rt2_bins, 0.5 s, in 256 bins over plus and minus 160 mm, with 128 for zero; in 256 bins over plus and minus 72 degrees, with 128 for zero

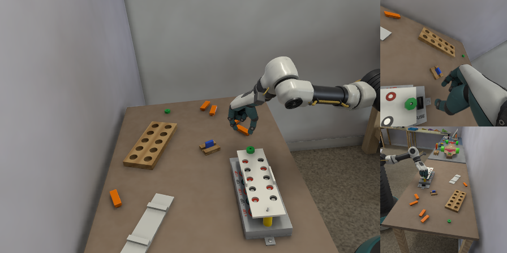R 594 -405 124, 0 -1 -100, 58 -81 1, 20, tips 15 22 124, 15 71 125, 7 43 74, -10 40 66, -21 39 60. Base. Camera 986 292 667, -25 -80 -55, -93 36 -10

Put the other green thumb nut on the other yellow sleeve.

0 123 103 129 128 128 135 202 128 128 128 128 128 128 128 128 128 128 128 128 128 128 128 128 128 128
